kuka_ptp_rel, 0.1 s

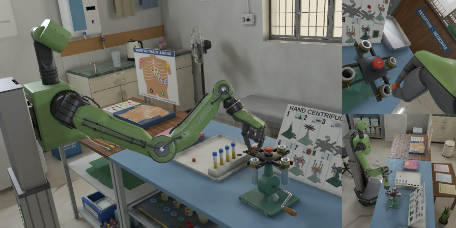R joints 50 41 78 -105 26, 555 -550 249, -14 -11 -98, 56 -83 1, 3, tips 15 34 124, 16 60 126, 6 45 63, -10 43 56. Torso joints 679. Base. Camera -236 -1354 791, 48 81 -33, 84 -54 -10

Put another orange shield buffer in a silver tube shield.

PTP_REL {A1 -0.78, A2 -0.07, A3 0.05, A4 0.53, A5 0.49}
GRIP(0.3)
SET_thumb({thumb_x 1.1, thumb_y -0.6, thumb_z 0.1})
SET_index({index_x -0.4, index_y -1.2, index_z -0.5})
